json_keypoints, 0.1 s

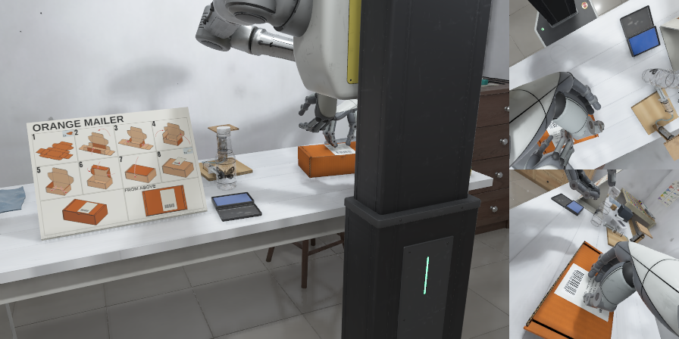R 502 -206 844, -5 2 -100, 16 99 1, 31, tips 15 27 134, 25 74 136, 7 74 135, -11 75 132. L 432 -33 957, 85 20 -50, 51 0 86, 21, tips 15 -32 135, 25 -70 136, 7 -69 136, -11 -71 131. Base. Camera -796 560 1263, 89 -31 -32, -34 -94 -3
{"right": {"points": [507.4, -208.2, 963.9, 497.6, -231.2, 843.8, 505.8, -181.0, 844.3], "thumb": [14.7, 27.1, 134.4], "index": [24.9, 74.2, 135.6], "middle": [6.5, 74.3, 135.5], "ring": [-11.3, 75.0, 131.5]}, "left": {"points": [330.3, -56.6, 1016.9, 442.2, -32.9, 975.2, 421.3, -32.7, 939.6], "thumb": [15.5, -32.1, 134.5], "index": [25.0, -69.7, 135.6], "middle": [6.6, -69.4, 135.7], "ring": [-11.0, -70.6, 131.0]}, "base": [0.0, 0.0, 0.000]}

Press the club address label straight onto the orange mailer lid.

{"right": {"points": [483.2, -204.0, 967.9, 473.2, -227.1, 847.8, 481.4, -176.8, 848.3], "thumb": [14.8, 27.0, 134.5], "middle": [6.5, 74.8, 135.7]}, "left": {"points": [330.0, -56.2, 1017.0, 441.9, -32.3, 975.4, 421.0, -32.2, 939.8], "thumb": [15.5, -32.2, 134.5], "middle": [6.7, -70.1, 134.8], "ring": [-11.0, -71.3, 131.1]}, "base": [0.1, 0.2, 0.000]}
